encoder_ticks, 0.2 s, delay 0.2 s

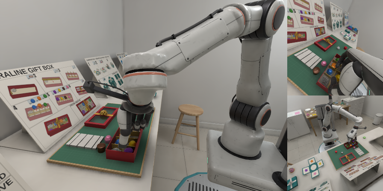R joints -52 15 100 -65 96 106, 487 310 52, 15 8 -99, 36 -93 -2, 22, tips 23 36 155, 24 97 157, 9 62 105, -14 57 94, -31 55 84. Torso joints 323. Base. Camera 280 673 358, 34 -88 -33, -93 -37 3
1460,2217,3186,1310,3143,3252,22,23,36,155,24,97,157,9,62,105,-14,57,94,-31,55,84,323,0,0,2048

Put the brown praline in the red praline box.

1494,2261,3118,1333,3044,3122,22,23,36,155,23,97,157,9,62,105,-14,57,94,-30,55,84,323,0,0,2048
